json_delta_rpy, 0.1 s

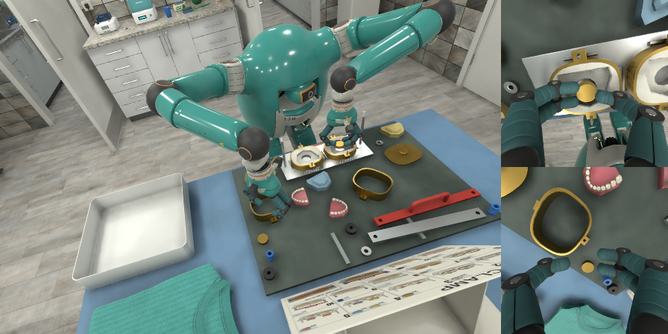R 552 -298 84, 0 1 -100, 81 59 1, 35, tips 0 -28 130, 12 25 130, -12 24 130. L 396 23 52, 2 1 -100, -33 -95 -1, 21, tips 0 23 130, 12 -15 131, -12 -15 131. Base. Camera 988 -393 686, -71 12 -70, 33 93 -18

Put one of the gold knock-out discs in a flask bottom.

{"right": {"position": {"x": 4.7, "y": -4.7, "z": -2.5}, "rotation": {"roll": 0.1, "pitch": 0.1, "yaw": 5.4}}, "left": {"grip": 0.05}}
